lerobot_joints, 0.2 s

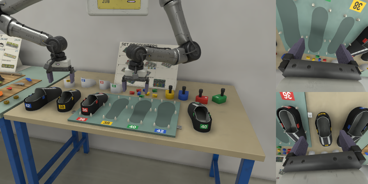R joints -28 68 -40 141 20 -72 81, 121 -303 167, 0 0 -100, -25 -97 0, 94. L joints 20 22 -70 116 27 -100 49, 274 36 147, 0 -1 -100, -44 -90 0, 94. Torso joints 542. Base. Camera 1185 -203 538, -89 24 -39, 26 97 2
{"right_j1.pos": -27.5, "right_j2.pos": 67.9, "right_j3.pos": -40.2, "right_j4.pos": 140.6, "right_j5.pos": 20.0, "right_j6.pos": -72.3, "right_j7.pos": 80.6, "right_grip.pos": 100, "left_j1.pos": 20.2, "left_j2.pos": 21.9, "left_j3.pos": -70.0, "left_j4.pos": 115.7, "left_j5.pos": 26.7, "left_j6.pos": -100.3, "left_j7.pos": 48.7, "left_grip.pos": 100, "t1.pos": 541.8, "forward.pos": 0.0, "left.pos": 0.0, "turn_left.pos": 0.0}

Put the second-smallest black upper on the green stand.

{"right_j1.pos": -31.6, "right_j2.pos": 64.3, "right_j3.pos": -42.9, "right_j4.pos": 136.6, "right_j5.pos": 12.6, "right_j6.pos": -69.2, "right_j7.pos": 82.2, "right_grip.pos": 100, "left_j1.pos": 20.9, "left_j2.pos": 28.2, "left_j3.pos": -66.1, "left_j4.pos": 117.0, "left_j5.pos": 30.7, "left_j6.pos": -98.3, "left_j7.pos": 46.0, "left_grip.pos": 100, "t1.pos": 542.1, "forward.pos": 0.0, "left.pos": 0.0, "turn_left.pos": 0.0}
